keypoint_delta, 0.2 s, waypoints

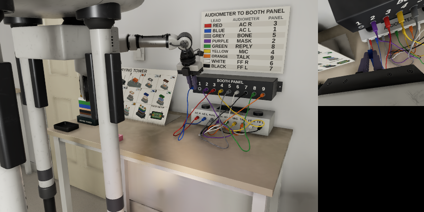R 159 227 1216, 22 94 27, 80 -1 -60, 13. Base. Camera 438, 0 26 97, 100 1 0

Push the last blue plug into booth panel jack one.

R511515521503500496485500514 B500500500
